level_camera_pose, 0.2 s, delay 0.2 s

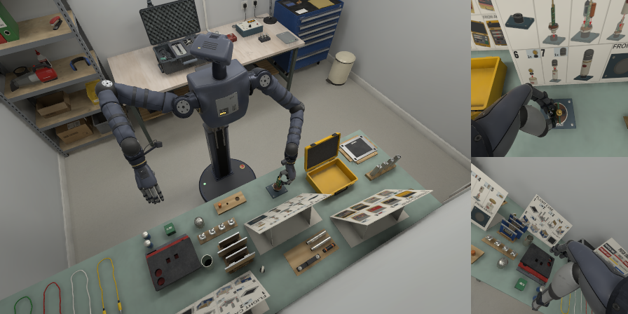R -373 928 479, 0 100 0, 46 0 -89, 96, tips 15 -12 123, 21 106 124, 4 106 125, -13 107 122, -28 104 102. L 239 1255 688, -54 84 -4, -66 -39 64, 11, tips 14 -34 124, 24 -59 126, 6 -59 125, -10 -43 56, -22 -41 51. Base. Camera 2153, -2 82 57, 100 3 0
R407732370500600500546500411096t500500500i500500500m500500500r500500500l500500500 L560814422446584496434461564011t500500500i500500500m500500500r500500500l500500500 B500500500

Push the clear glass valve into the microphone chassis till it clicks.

L560813422446584495434461564000t503483494i497511496m500510496
